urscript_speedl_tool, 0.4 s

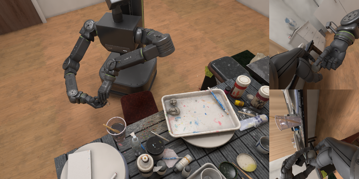R -248 841 608, 88 -47 10, 43 69 -58, 11, tips 13 27 104, 12 63 105, 5 37 53, -9 36 47, -19 35 43. L -241 838 607, -7 96 -28, 50 28 82, 27, tips 13 -12 105, 13 -66 105, 5 -36 62, -8 -34 56, -18 -33 50. Camera 859, -6 78 62, 100 8 0

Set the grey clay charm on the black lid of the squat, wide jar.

speedl(in_tool([0.000, 0.000, 0.000, 0.00, 0.00, 0.00]), a=5) # right
rq_move(255) # right
set_thumb([0.000, 0.000, 0.000]) # right
set_index([0.000, 0.000, 0.000]) # right
set_middle([0.000, 0.000, 0.000]) # right
set_ring([0.000, 0.000, 0.000]) # right
set_little([0.000, 0.000, 0.000]) # right
speedl(in_tool([0.000, 0.000, 0.000, 0.00, 0.00, 0.00]), a=5) # left
rq_move(207) # left
set_thumb([0.000, -0.014, 0.000]) # left
set_index([0.000, 0.014, 0.000]) # left
set_middle([0.000, 0.000, 0.000]) # left
set_ring([0.000, 0.000, 0.000]) # left
set_little([0.000, 0.000, 0.000]) # left
